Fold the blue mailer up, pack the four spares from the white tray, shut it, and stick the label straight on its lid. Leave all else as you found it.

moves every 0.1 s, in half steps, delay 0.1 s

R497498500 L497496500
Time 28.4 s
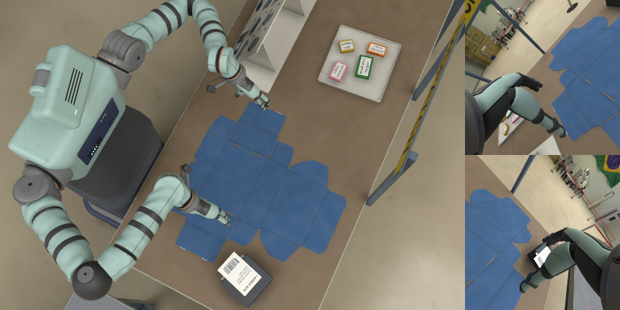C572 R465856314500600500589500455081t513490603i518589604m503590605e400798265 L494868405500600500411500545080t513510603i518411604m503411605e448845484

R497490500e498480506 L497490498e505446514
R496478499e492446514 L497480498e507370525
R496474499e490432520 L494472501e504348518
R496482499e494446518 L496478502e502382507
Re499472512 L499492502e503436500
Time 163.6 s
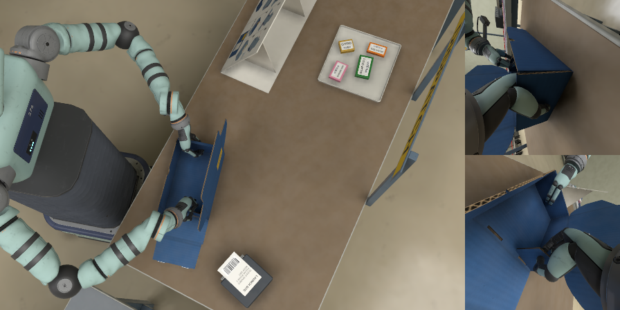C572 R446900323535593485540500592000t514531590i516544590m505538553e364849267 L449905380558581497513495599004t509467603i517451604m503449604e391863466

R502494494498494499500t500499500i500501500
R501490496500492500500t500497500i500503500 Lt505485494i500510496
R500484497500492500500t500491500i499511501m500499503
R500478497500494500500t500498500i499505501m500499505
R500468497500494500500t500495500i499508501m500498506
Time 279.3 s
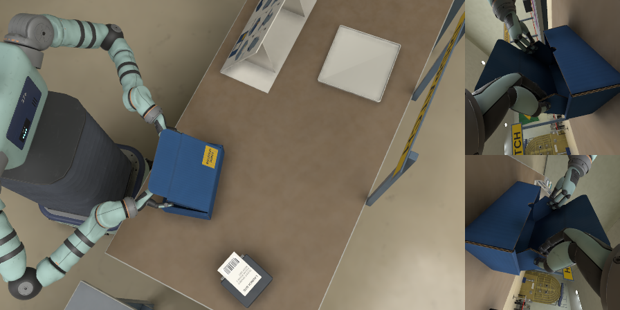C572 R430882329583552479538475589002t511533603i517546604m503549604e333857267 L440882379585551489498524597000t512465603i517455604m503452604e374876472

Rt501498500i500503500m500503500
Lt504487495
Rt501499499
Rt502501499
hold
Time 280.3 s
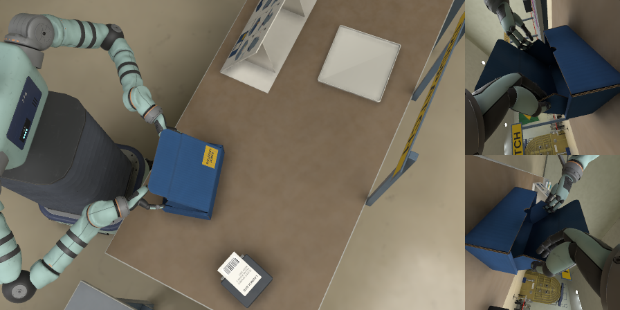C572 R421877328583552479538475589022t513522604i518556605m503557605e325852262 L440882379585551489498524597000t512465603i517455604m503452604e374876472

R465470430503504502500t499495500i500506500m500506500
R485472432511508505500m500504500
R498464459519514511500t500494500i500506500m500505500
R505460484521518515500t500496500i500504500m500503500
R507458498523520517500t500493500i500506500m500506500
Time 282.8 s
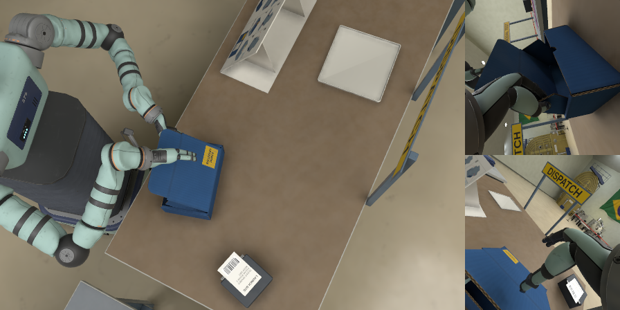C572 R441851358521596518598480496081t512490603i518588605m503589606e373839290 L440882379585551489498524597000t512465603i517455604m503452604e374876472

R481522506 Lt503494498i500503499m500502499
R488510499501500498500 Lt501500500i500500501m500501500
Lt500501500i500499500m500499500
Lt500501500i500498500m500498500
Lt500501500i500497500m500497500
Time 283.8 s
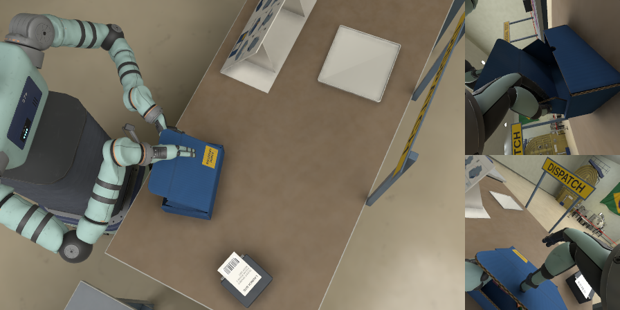C572 R439855360521596520598480494081t513490603i518588605m503589606e372841290 L441882379585551489498524597009t511471603i517450604m503448605e374876472

L485490504t502500499i500499500m500499500
L463478513
L450468525t501504500i500496500m500498500
L446464540t500505502i501496501
R488508503 L465468558499500502500i501496501m500498501
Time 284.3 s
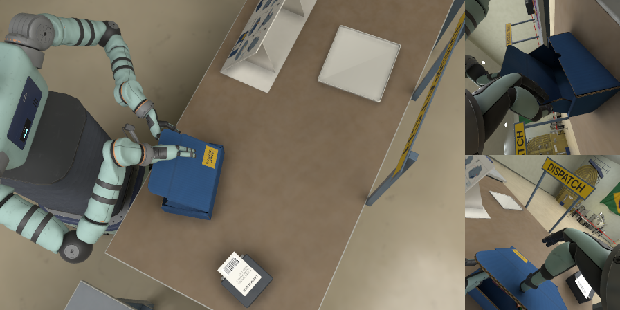C572 R439855359521596520598480494081t513490603i518588605m503589606e372841290 L431876385585551489498524597014t513474603i517447605m503446605e369876478

R471532506500502497500 L498476578500500503500
R461548506500502493500 L528488570505502511500
R461554506500502490500t501499500e471540489 L553496543508504523500
R465558504500502490500 L567500517509504531500i500501500m500501500
R466560502500502490500 L568502502511504533500
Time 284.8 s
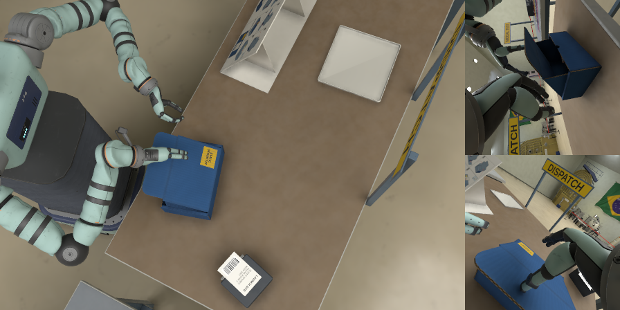C572 R430868361527594519596473493081t512490603i518588605m503589606e365851288 L440875399575565489497519598018t513476604i518445605m503445606e377857492

R472558502500502490500 L565502496508504533500t500497500i500502500
R477556501499502487500 L566502494506506532500t500493499i500504499m500502499
R484554501499502484500t500498500 L567506487504508532500t500499500i500501500m500501500e563450457
R491552499500504483500 L568508475496512532500i500499500e557472442
R498548496501504481500 L569510466492514531500e550490428
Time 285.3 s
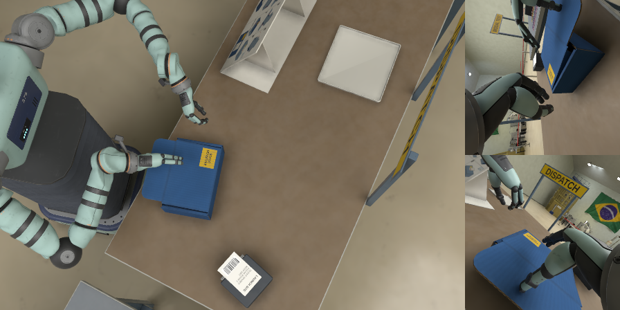C572 R426884361540590518592461490081t513489603i518588605m503589606e356863288 L459878395552585488499514599013t513473604i518448605m503446605e395842483

R505542496501504478500 L569512464489516529500
R512536494500504480500 L561514453488516526500t500501500
R518530493500504483500e495510504 L555516441490514525500
R516520495499502487500t500503501e500504503 L536516427491512519500
L505512412496506509500
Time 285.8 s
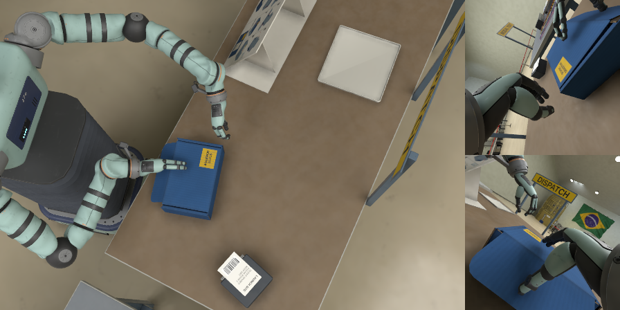C572 R429892360554583517584448488081t514486602i518588605m503589606e352867289 L474883381527593474509525597016t513475604i518446605m503446605e406843453

R490502500t499504502 L485508402
R462500507 L480508401
R446488510500500503500t498504501 L483506425
R443466510500500507500e485508497 L489500467
R459442509500500507500e501496498 L495496494
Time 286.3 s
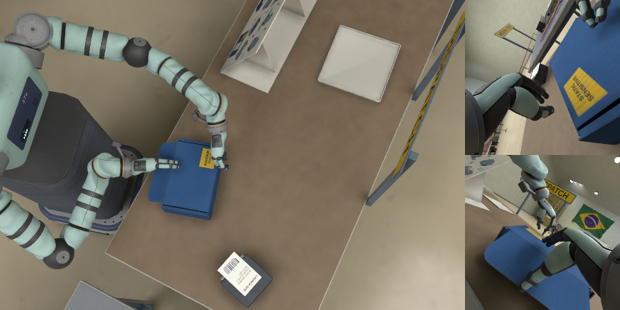C572 R419890362552584517586450488081t513491603i518588605m503589606e348870288 L471885360526593474509525597016t513475604i518446605m503446605e407843438

R482422507499498509500t500499500e520486503
R498432503500498507500e525484503
R502466501
R500488500
Rt500499500
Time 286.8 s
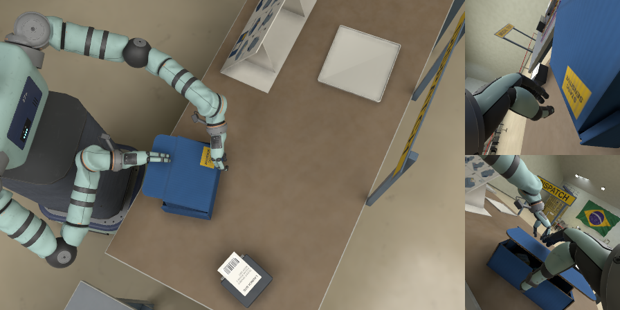C572 R417878363547586518588454489081t513490603i518588605m503589606e351868289 L471885360526593474509525596016t513475604i518446605m503446605e407843438

hold
hold
hold
L496496502
R498496499
hold
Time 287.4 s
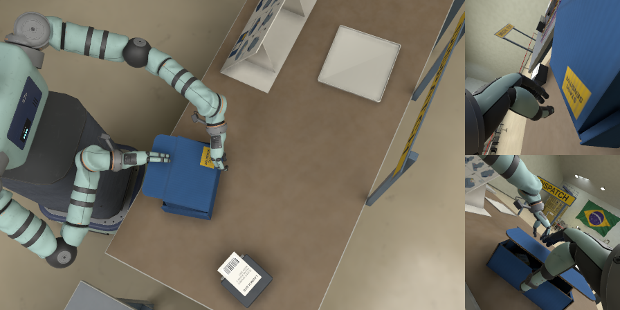C572 R417877363547586518588454489081t513490603i518588605m503589606e351868289 L471885360526593474509525596016t513475604i518446605m503446605e407843438

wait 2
Rt500499500i500502499
Rt500494498i500508497m500504498
Rt498487493i500514492m500511493
Rt499483489i500519487m500517488
Rt500485488i500516488m500517488
Ri500510490
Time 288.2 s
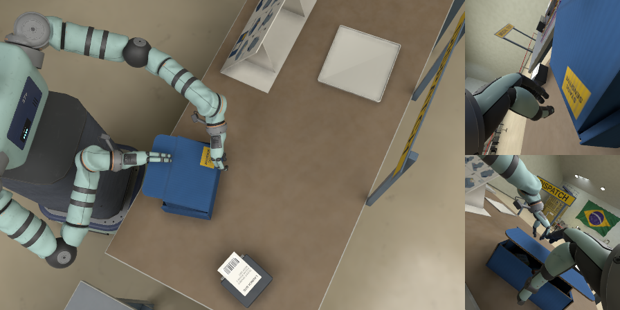C572 R417877363547586518588454489081t512473594i518605595m503605595e351868289 L471885360526593474509525596016t513475604i518446605m503446605e407843438

hold
hold
hold
R512484501500502493500 L496514495
R523470499501504486500 L497532490500502500500
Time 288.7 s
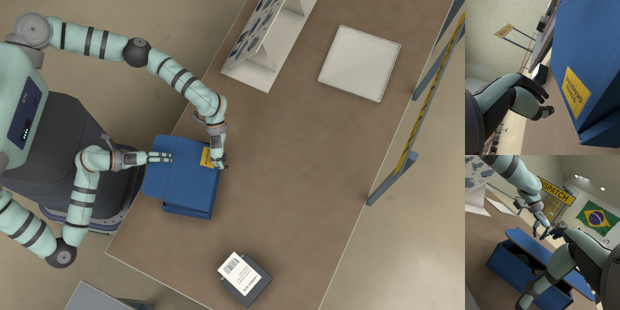C572 R419876363549585517587452488081t512469589i518610589m503610591e352868289 L471886359526593474509525596016t513475604i518446605m503446605e406843437

R528466498500506483500 L495538489
R528468498500506483500 L491532491
R530480497498504489500 L487518498
R531496495499502494500e516482495 L483506503
R529510494500500493500 L488498503
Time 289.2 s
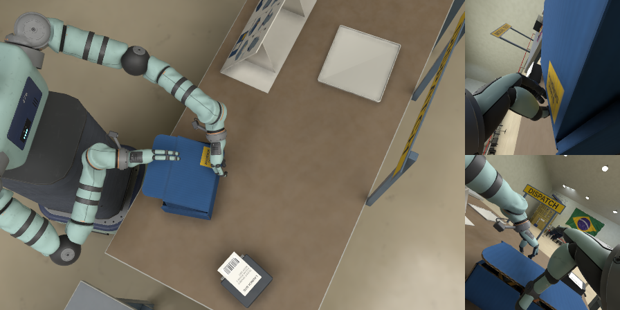C572 R427871362559579515580442485081t513469589i518610589m503610591e355866290 L469894358526593473510525596016t512475604i518446605m503446605e405847434

R529516491500502490500
R529522491498502489500 L494498501
R530524492499502487500 Lt503501501
R530522492501504486500t499500500 Lt504501501
R526520492499504484500 Lt505501501
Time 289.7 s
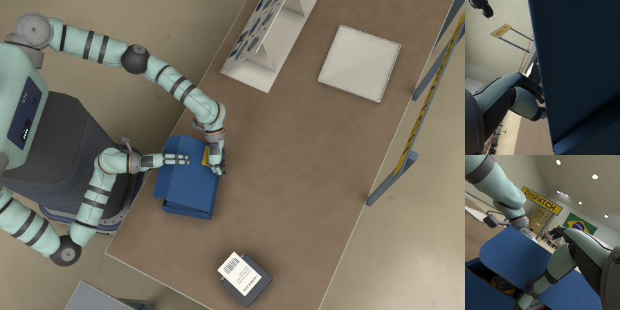C572 R436876359567573513574435483081t514469589i518610589m503610591e355866290 L469894358526593473510525596016t510475604i518446605m503446605e404847435

R526510492500504480500t499500500e505498504
R528498493499504477500t499502503i500498503m500498502e508496506 Lt505500500
R516496495499502487500t499503503i500498502m500498501e505498504 Lt506500500
R504500498500500500500t499506504i500496503m500497501
R497502500501498506500t500504502i500498501
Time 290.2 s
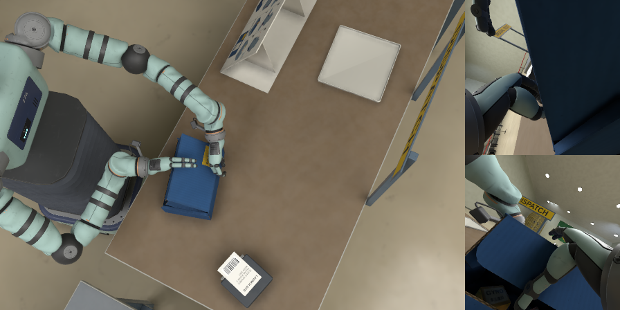C572 R441878358575565511566427482081t513470590i518608592m503608593e356865291 L469894358526593473510525596016t512475605i518446605m503446605e404847435

R494502501501498506500t499505503i500498501m500498501 Lt505500500
R496502499500498507500i500499501 L496498502500500500500t505500500
R496502499500500507500i500499501
R494502501501500506500t499502502i500499501
R494502501499498504500t499502502i500499501m500499501
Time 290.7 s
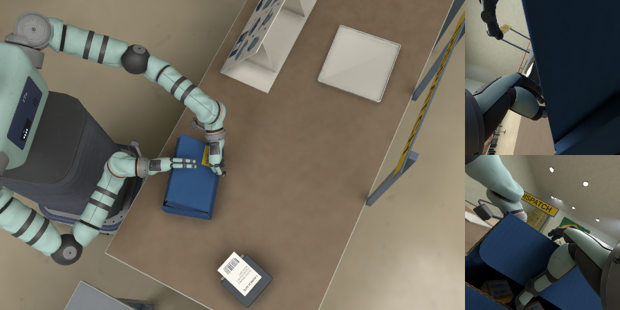C572 R440879358571569513570431482081t513474593i518606593m503606594e356865291 L469894358525593473510525596016t513475604i518446605m503446605e404847434

R494500501499498504500t499502502i500499501 L494496501
R494500501501498506500t499503502i500498501m500499501
R494500501501498506500i500498501m500498501
R494500501499498504500i500498501m500498501
R494500501499498504500t499502502 Lt503500500
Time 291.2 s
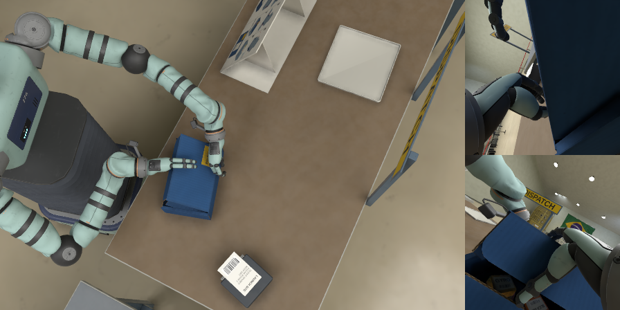C572 R439880358567573514574435484081t513476595i517603595m503604595e356865290 L469894358525593473510525596016t514475604i518446605m503446605e405847435

R494500501499500504500
R494500501500500507500t499502501i500499501m500499501
R494500501500498507500t499502501
R494502501500498507500t500503501i500499501 Lt502500500
R496502502501498508500i500499501m500499501
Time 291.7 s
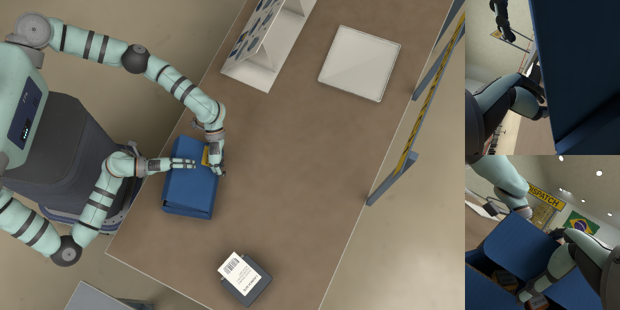C572 R438881358562578514579440485081t514478596i517602596m503603596e356864290 L469894358525593473510525596016t514475604i518446605m503446605e404847435

R499502502500496510500t499503501i500498501m500498501
R499504502499496514500t499503502i500497502m500497502
R499504502501496516500t499503502
R499504502500496517500e515480496
R499504502500496517500t500503501i500498501m500499501
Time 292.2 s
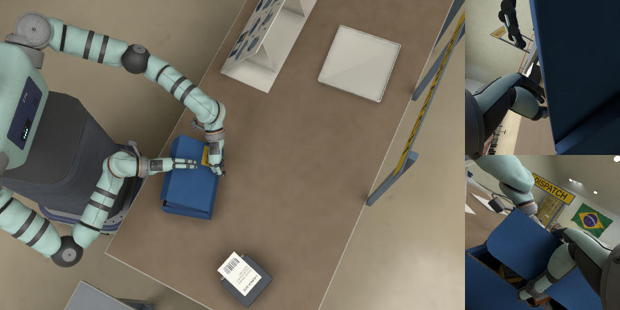C572 R437883359550585517587452487081t513480598i517599598m503600598e359861289 L469894358525593473510525596016t513475604i518446605m503446605e404847435

R498506503501496518500t500503501m500499501 Lt502500500
R496506502500496520500 Lt501499500
R496504502499496519500t499502501i500499501m500499501
R497502500499498512500t499502501i500499501m500499501
R500500500t499503502i500498501m500498501
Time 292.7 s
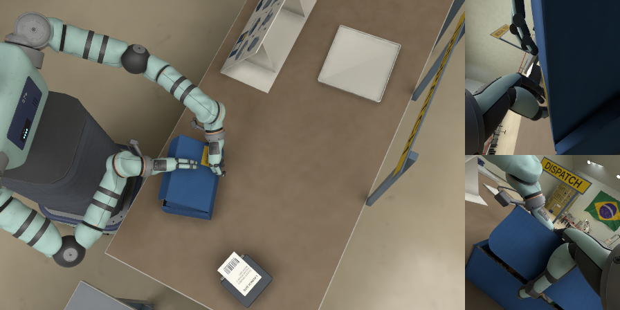C572 R436885359535592518594466490081t513482599i517598599m503599599e361857289 L469894358525593473510525596016t513475604i518446605m503446605e404847435

R500500500502500501500
R494496501i500498501
R472486507t501504502m500498501
R449478512e492504494
R445484514500496510500t501502501i500497502m500496502
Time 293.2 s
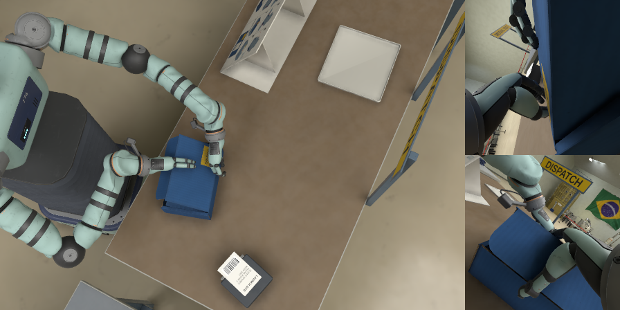C572 R431883360535592519594467490081t513484600i517597599m503599599e360858288 L469894358525593473510525596016t513475604i518446605m503446605e404847435

R455498511501494523500t500502501
R476514510500494530500 Lt501500500
R492524507500494534500t499502501i500497501
R502526504499494532500t500502501m501497502
R503524502501494526500t500503501i500498501m501497502
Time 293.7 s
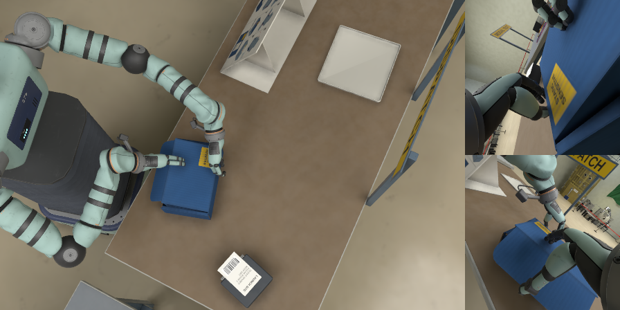C572 R425888363509598520600492495081t513487601i517593601m503597601e363856289 L469894358525593473510525596016t513475604i518446605m503446605e404847435

Rt500504501i500498501m500496501
R499502502t500506502i500496502m500495502
Rt500506502i500495502
Rt500506501m500494502
R497502500500500503500t500506501i500496501m500493502
